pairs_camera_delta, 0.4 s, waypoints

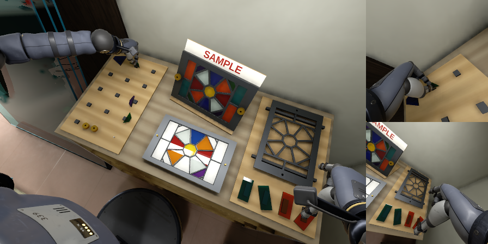R 289 147 429, 3 42 91, 54 -77 34, 72, tips 15 -12 123, 15 106 124, 6 44 74, -10 40 66, -21 39 60. L -211 -269 865, 2 42 91, -38 85 -38, 0, tips 15 -39 124, 17 -52 126, 6 -44 63, -10 -41 57, -22 -41 51. Base. Camera 708, -3 -42 -91

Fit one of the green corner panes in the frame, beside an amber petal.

R: position x=+0 y=+0 z=+0 grip=-1 thumb thumb_x=+0 thumb_y=+0 thumb_z=+0 index index_x=+0 index_y=+0 index_z=+0 middle middle_x=+0 middle_y=+0 middle_z=+0 ring ring_x=+0 ring_y=+0 ring_z=+0 little little_x=+0 little_y=+0 little_z=+0 | L: position x=+0 y=-7 z=-15 thumb thumb_x=+1 thumb_y=-10 thumb_z=-3 index index_x=+1 index_y=+11 index_z=-4 middle middle_x=+0 middle_y=+0 middle_z=+0 ring ring_x=-1 ring_y=-1 ring_z=-1 little little_x=+0 little_y=+0 little_z=+0 | base forward=+0 left=+0 turn_left=+0.0
